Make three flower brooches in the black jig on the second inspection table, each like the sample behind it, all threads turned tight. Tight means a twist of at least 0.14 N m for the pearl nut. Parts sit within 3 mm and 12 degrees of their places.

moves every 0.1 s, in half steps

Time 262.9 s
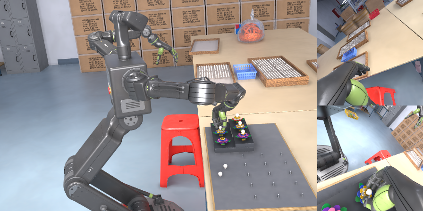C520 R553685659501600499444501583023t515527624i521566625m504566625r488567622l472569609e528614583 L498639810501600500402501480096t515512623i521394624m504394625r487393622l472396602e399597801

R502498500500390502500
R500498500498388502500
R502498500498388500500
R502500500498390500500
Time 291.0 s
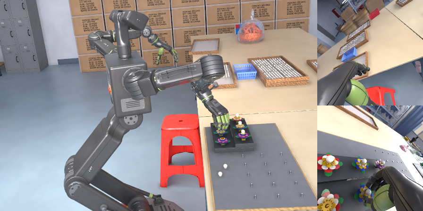C520 R553685660500600499571499430019t515530624i521564626m504564625r487564622l472566610e540600612 L498640810501600499402501480096t515512623i521394624m504394625r487393622l472396602e398597801

Ri500494499m500495500r500494500l500494499 L500498498
Rt500504500i500495499m500495500r500496500l500496499
Ri500497500
Rt501502499i500498500m501500500r500495500l500496500
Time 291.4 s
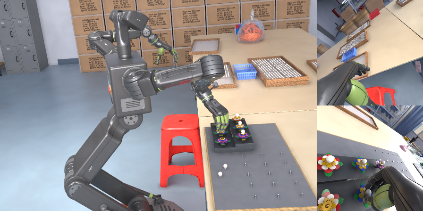C520 R553685660500600499571499430011t515533624i521559626m504559625r488559622l472561609e540600612 L498640810501600499402501480096t515512623i521394624m504394625r487393622l472396602e398597801

R500498498502506500500t501503498
R502498498502542500500t501502499
R502500498500580500500t500504500i499496499m500498500r500497500l500497500
R502500498500598500500
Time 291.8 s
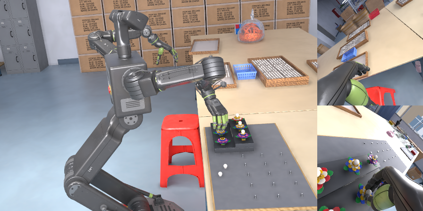C520 R553685660500600500538500407010t515534624i521558625m504560626r487554622l472557609e541603616 L498640810501600499402501480096t515512623i521394624m504394625r487393622l472396602e398597801

R502500498500600500500
R499500496500600500500t501505499
R499500496500600500500t502506499i500498500m500497499l501499500
R499500496500600500500t502507498i500497499r500499500e501518496
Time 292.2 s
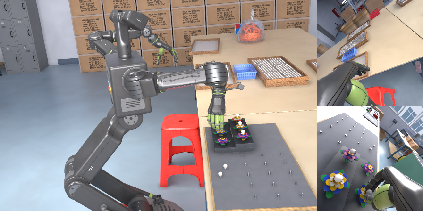C520 R553685660500600500462500407008t514535624i521557625m504560626r487553622l472555609e543609619 L498640810501600499402501480096t515512623i521394624m504394625r487393622l472396602e399597801

R499500496500600500500i500496499m500496498
R497500496502600500500t501505499i500497499m500497499
R497500496502592498500t501503499i500498499m500498499
R499500496500558500500t500501500i500499500m500499500
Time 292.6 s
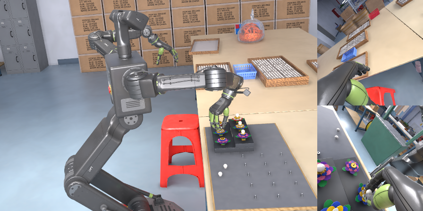C520 R553685659500600500411500454008t514535624i521557625m504560626r487552622l473555609e542612613 L498640810501600499402501480096t515512623i521394624m504394625r487393622l472396602e399597801

Rt500499500i500501500m500501500r500502500l500501500
R498500500500502500500t500497500i500504500m500504500r500504500l500504500
R498500500t501495500i500506500m500506500r500506500l500506500
Rt501493500i500510500m500507500r500513500l500508500
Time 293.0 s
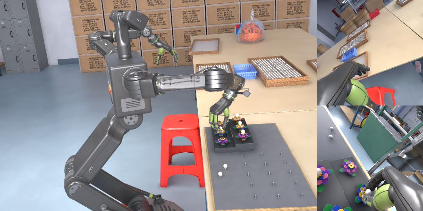C520 R553685660500600499410500457017t514531624i521562625m504565626r487557622l473559609e542613612 L498640810501600499402501480096t515512623i521394624m504394625r487393622l472396602e398597801

Ri500506500m500503500l500508500
Rl500508500
Rt500499500
hold
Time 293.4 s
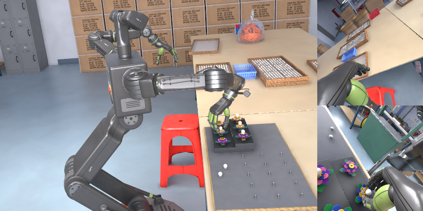C520 R553685660500600499410500457025t515527624i521567625m504567626r487567622l473568609e542613612 L498640810501600499402501480096t515512623i521394624m504394625r487393622l472396602e398597801

hold
Rl500501500
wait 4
R498498498
hold
hold
hold
R500498498
R500498500t500505500i500495500m500494500r500494500l500494500
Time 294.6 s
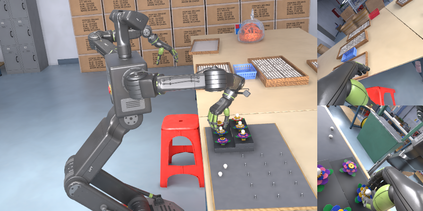C520 R553685660500600499410500457025t515527624i521566625m504566626r487567622l473569609e542613612 L498640810501600499402501480096t515512623i521394624m504394625r487393622l472396602e399597801

Ri500490500l500490500
Rt500505500i500495500m500494499r500494500l500496500
Rt500505500i500495500m500494500r500495499l500495500
Rt500504500i500499500m500496500l500498500
